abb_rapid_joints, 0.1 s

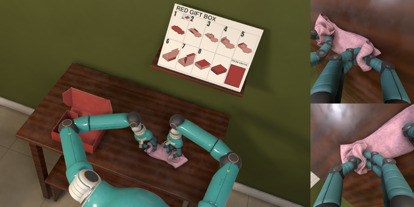R joints 121 42 -75 89 96 -99 16, 514 -42 35, -8 -12 -99, 53 84 -14, 0, tips 0 -8 145, 12 8 146, -12 9 146. L joints 93 66 -52 112 90 -70 -13, 516 76 20, 10 -47 -88, -18 86 -48, 0, tips 0 6 145, 12 -8 146, -12 -9 147. Torso joints 299. Base. Camera -452 -76 1455, 66 12 -74, 32 -94 13
T_ROB_R: MoveAbsJ [120.9,42.2,-74.5,89.3,95.8,-99.1,16.1], vmax, fine, tool0;
T_ROB_R: g_MoveTo 0.0;
T_ROB_R: Set_thumb [0.0,-7.9,144.9];
T_ROB_R: Set_index [11.5,8.4,145.8];
T_ROB_R: Set_middle [-11.5,9.3,145.8];
T_ROB_L: MoveAbsJ [93.1,65.7,-51.8,112.4,90.2,-70.1,-12.6], vmax, fine, tool0;
T_ROB_L: g_MoveTo 0.0;
T_ROB_L: Set_thumb [0.0,6.2,144.6];
T_ROB_L: Set_index [11.5,-8.3,146.2];
T_ROB_L: Set_middle [-11.5,-8.7,146.6];
Set_torso [298.6];
Set_base [0.0,0.0,0.0];

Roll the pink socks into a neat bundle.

T_ROB_R: MoveAbsJ [119.4,44.9,-72.9,93.4,94.2,-95.2,17.2], vmax, fine, tool0;
T_ROB_R: Set_thumb [0.0,0.1,137.9];
T_ROB_R: Set_index [11.5,4.4,141.8];
T_ROB_R: Set_middle [-11.5,4.3,141.8];
T_ROB_L: Set_thumb [0.0,-22.8,125.5];
T_ROB_L: Set_index [11.5,16.1,132.9];
T_ROB_L: Set_middle [-11.5,16.4,133.2];
Set_base [0.1,0.1,0.0];
